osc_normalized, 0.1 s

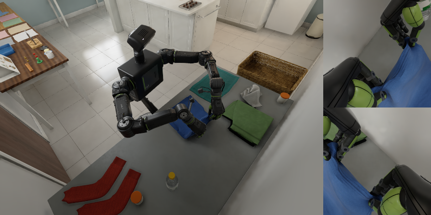R 573 -113 960, -8 14 -99, 98 21 -5, 1, tips 17 32 123, 21 48 125, 4 48 126, -12 47 122, -27 49 109. L 584 19 961, -11 -8 -99, -80 60 4, 3, tips 18 -31 124, 22 -51 126, 3 -48 126, -13 -47 122, -27 -48 109. Base. Camera 766 -606 1822, -44 45 -78, 77 63 -6

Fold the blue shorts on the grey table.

[-0.065, 0.006, 0.042, -0.002, 0.018, 0.000, 1.00, 0.000, 0.000, 0.000, 0.000, 0.000, 0.000, 0.000, 0.000, 0.000, 0.000, 0.000, 0.000, 0.000, 0.000, 0.000, -0.063, 0.008, 0.037, 0.002, 0.008, 0.004, 1.00, 0.000, 0.000, 0.000, 0.000, 0.000, 0.000, 0.000, 0.000, 0.000, 0.000, 0.000, 0.000, 0.000, 0.000, 0.000, 0.000, 0.000, 0.000]
